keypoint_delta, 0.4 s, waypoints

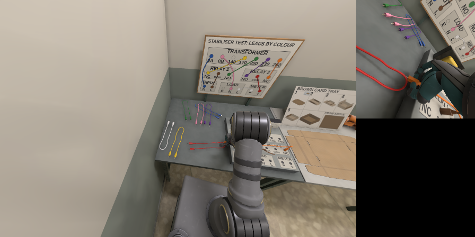R 335 731 395, 7 100 -2, 20 1 98, 1, tips 15 28 90, 18 47 91, 6 37 53. Base. Camera 765, 0 77 64, 100 0 0

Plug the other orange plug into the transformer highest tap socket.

R535434509502500505500500496t501511495i500490493m500500500 B500500500
